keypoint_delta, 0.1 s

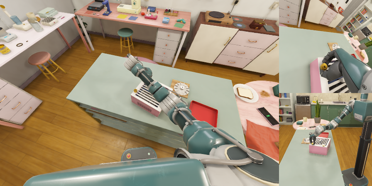R 43 595 501, -1 100 1, 93 1 38, 24, tips 15 26 125, 23 66 126, 7 64 126, -10 40 66, -22 39 60. Base. Head -5 58. Camera 729, 0 85 53, 100 0 0

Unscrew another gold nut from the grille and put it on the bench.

R501500500504500501496500497t501499500i500494500m500500500l500500500 B500500500 E501499
